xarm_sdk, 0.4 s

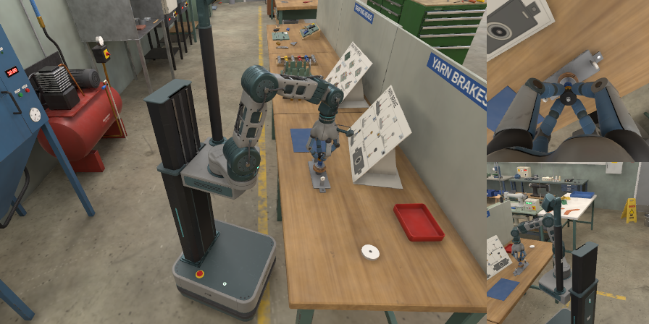R 440 136 111, 0 0 -100, -87 -50 0, 25, tips 0 -21 157, 22 0 157, 0 22 157, -21 0 157. Base. Camera 561 -870 827, -34 72 -61, 92 40 -4
arm.set_servo_cartesian([440.3, 136.4, 111.5, 179.7, -0.1, -59.9])
arm.set_gripper_position(130)
arm.move_thumb(0.0, -21.3, 156.6)
arm.move_index(22.5, 0.0, 157.1)
arm.move_middle(0.0, 22.2, 157.2)
arm.move_ring(-21.1, 0.0, 156.8)
base.move(0.0, 0.0, 0.0)

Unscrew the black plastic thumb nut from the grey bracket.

arm.set_servo_cartesian([439.6, 135.7, 112.0, 179.8, -0.2, -82.0])
arm.set_gripper_position(217)
arm.move_thumb(0.0, -30.5, 156.8)
arm.move_index(31.7, 0.0, 157.2)
arm.move_middle(0.0, 30.0, 157.4)
arm.move_ring(-28.8, 0.0, 157.1)
